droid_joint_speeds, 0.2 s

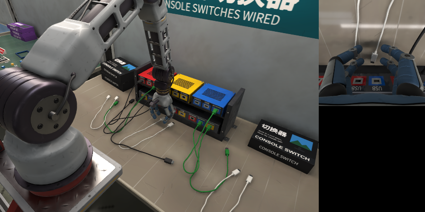R joints -5 58 104 0 17 -86, 712 46 837, 0 0 -100, -2 100 0, 42, tips 19 -29 147, 18 29 147, -18 29 146, -18 -29 147. Torso joints 564. Base. Camera 66 -386 1481, 66 46 -59, 58 -81 2

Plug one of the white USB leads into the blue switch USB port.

[0.01, 0.13, -0.07, 0.00, -0.06, -0.10, 0.66, 0.000, 0.000, 0.000, 0.000, 0.000, 0.000, 0.000, 0.000, 0.000, 0.000, 0.000, 0.000, 0.000, 0.000, 0.000, 0.00]
